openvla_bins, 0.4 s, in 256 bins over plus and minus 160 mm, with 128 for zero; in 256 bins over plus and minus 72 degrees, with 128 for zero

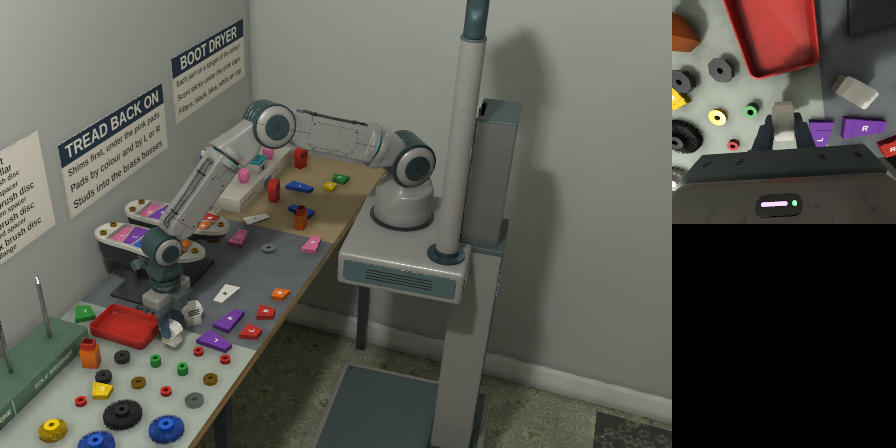R -378 240 1714, -3 86 52, 49 -44 75, 26. Base. Camera 1174, 3 -85 -52

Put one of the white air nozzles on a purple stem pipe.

126 61 109 128 128 128 0 128 128 128
